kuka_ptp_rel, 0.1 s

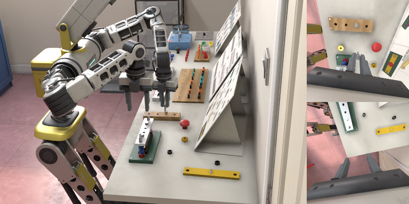R joints 119 65 -93 111 -70 107 -42, 369 -290 290, 0 0 -100, 100 2 0, 51. L joints 111 24 -116 107 -76 69 -22, 397 69 121, 0 1 -100, 99 -15 0, 13. Torso joints 384. Base. Camera 709 -1606 986, -19 87 -45, 98 19 -5

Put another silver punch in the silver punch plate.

R: PTP_REL {A1 0.01, A2 -0.09, A3 0.00, A4 -0.09, A5 0.02, A6 0.03, A7 0.00}
L: PTP_REL {A1 0.42, A2 -3.77, A3 1.67, A4 -1.60, A5 1.66, A6 0.45, A7 -0.81}
L: GRIP(0.0)
